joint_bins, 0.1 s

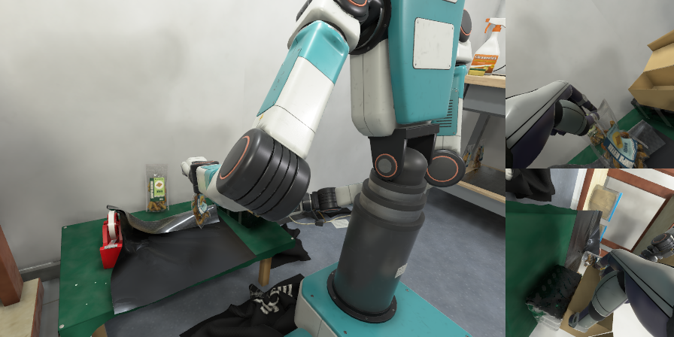R joints -8 -2 -28 81 -69 22 -31, 348 121 97, 92 21 -34, -22 97 0, 58, tips 15 -6 122, 16 101 119, 7 33 70, -8 28 65, -16 31 56. L joints -24 41 5 111 -51 0 87, 428 339 213, 51 -9 -86, -84 15 -52, 0, tips 22 -48 120, 24 -62 123, 5 -40 119, -8 -29 64, -17 -31 57. Torso joints 137. Camera -305 608 622, 76 -49 -42, -51 -86 6

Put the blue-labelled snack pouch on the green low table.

128 128 128 128 128 128 128 118 128 128 128 128 128 128 128 128 128 128 128 128 128 128 128 132 122 135 121 104 148 145 0 128 128 128 128 128 128 128 128 128 128 128 128 128 128 128 128
